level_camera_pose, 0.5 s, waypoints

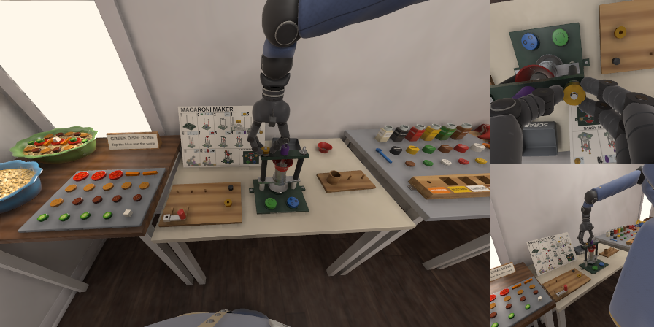R 75 348 468, -1 100 1, -99 -1 14, 20, tips 0 -22 176, 15 21 177, -15 20 177. Head 8 42. Camera 586, 0 67 74, 100 0 0
R519587367499600501401499514020t500500500i500500500m500500500 E500500

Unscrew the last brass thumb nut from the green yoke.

R518587367499600500432500427005t500509497i500493498m500493498 E495500
